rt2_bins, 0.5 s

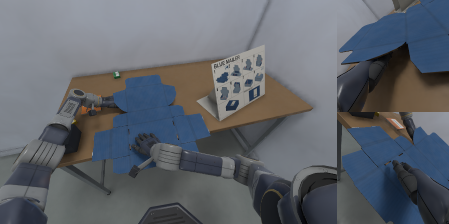R 368 43 791, 2 9 -100, 90 43 5, 30, tips 56 104 75, 27 143 97, 4 154 101, -17 144 99, -40 123 85. L 674 196 778, 10 -20 -97, -42 88 -23, 30, tips 56 -104 75, 27 -144 97, 4 -154 102, -18 -145 97, -39 -121 88. Base. Head -8 48. Camera 112 -11 1359, 66 -10 -74, -14 -99 0

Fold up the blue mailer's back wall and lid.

0 128 127 106 128 128 128 178 128 128 128 128 129 128 128 129 127 127 127 129 128 128 128 127 128 128 128 128 128 176 128 128 128 128 128 128 128 128 128 128 128 128 128 128 128 128 128 128 128 128
